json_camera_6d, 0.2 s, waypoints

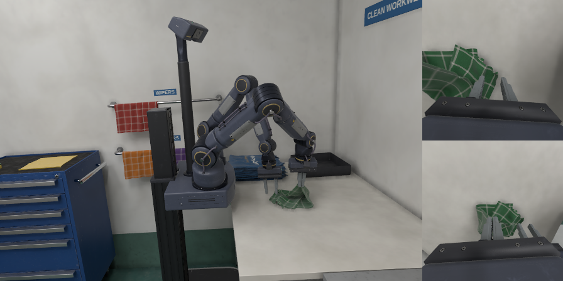R 401 193 1251, 7 91 41, -100 4 6, 2. L 295 248 1373, 11 99 12, -95 7 29, 36. Base. Camera 1420, -7 -97 -22
{"right": {"position": [0.401, 0.193, 1.251], "rotation": [-0.040, 0.415, -0.909, -0.997, 0.043, 0.064], "gripper": 0.002}, "left": {"position": [0.295, 0.248, 1.373], "rotation": [-0.276, 0.151, -0.949, -0.955, 0.073, 0.289], "gripper": 0.036}, "base": [0.000, 0.000, 0.000]}

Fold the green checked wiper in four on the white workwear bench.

{"right": {"position": [0.401, 0.193, 1.251], "rotation": [-0.045, 0.403, -0.914, -0.996, 0.047, 0.069], "gripper": 0.000}, "left": {"position": [0.297, 0.280, 1.382], "rotation": [-0.343, 0.175, -0.923, -0.932, 0.059, 0.357], "gripper": 0.036}, "base": [0.000, 0.000, 0.000]}
